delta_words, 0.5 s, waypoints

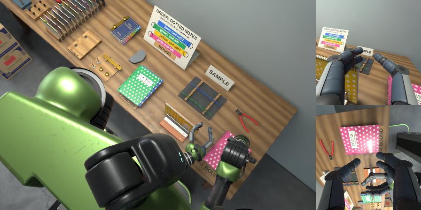R 297 1107 197, 0 100 0, -68 0 -74, 37, tips 0 -27 145, 12 26 147, -12 26 147. L 202 1149 311, 41 0 91, 91 0 -41, 25, tips 0 22 145, 12 -21 147, -12 -21 146. Base. Camera 1336, -1 94 35, 100 1 0

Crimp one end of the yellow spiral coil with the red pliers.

R away 1 tipaway 0 open 1t500500500i500500500m500500500 L left 14 up 5 near 20 tipright 1i500500500m500500500 B500500500
